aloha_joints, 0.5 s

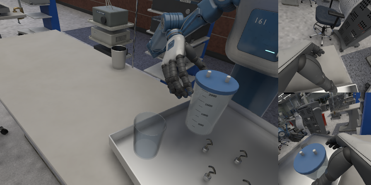R joints 17 40 -17 138 63 -69 60, 531 -59 231, -17 75 -64, 98 21 -2, 136, tips 22 -24 170, 30 156 172, 6 156 174, -18 156 169, -39 148 145. L joints 18 49 -11 105 27 -81 129, 792 533 100, 69 -33 -65, -2 -90 43, 136, tips 21 15 175, 30 -148 177, 6 -149 178, -18 -150 173, -40 -147 146. Torso joints 438. Camera 1074 184 547, -58 -57 -58, -74 66 9
[0.317, 0.858, -0.187, 1.831, 0.464, -1.406, 2.256, 1.00, 0.021, 0.015, 0.175, 0.030, -0.148, 0.177, 0.006, -0.149, 0.178, -0.018, -0.150, 0.173, -0.040, -0.147, 0.146, 0.302, 0.697, -0.304, 2.406, 1.102, -1.207, 1.047, 1.00, 0.022, -0.024, 0.170, 0.030, 0.156, 0.172, 0.006, 0.156, 0.174, -0.018, 0.156, 0.169, -0.039, 0.148, 0.145, 0.438]

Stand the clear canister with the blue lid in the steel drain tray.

[0.317, 0.858, -0.187, 1.831, 0.464, -1.407, 2.256, 1.00, 0.021, 0.015, 0.175, 0.030, -0.148, 0.177, 0.006, -0.149, 0.178, -0.018, -0.150, 0.173, -0.040, -0.147, 0.146, 0.354, 0.822, -0.121, 2.351, 1.374, -1.248, 0.981, 1.00, 0.021, -0.028, 0.168, 0.030, 0.162, 0.168, 0.006, 0.161, 0.171, -0.018, 0.161, 0.166, -0.039, 0.157, 0.139, 0.437]
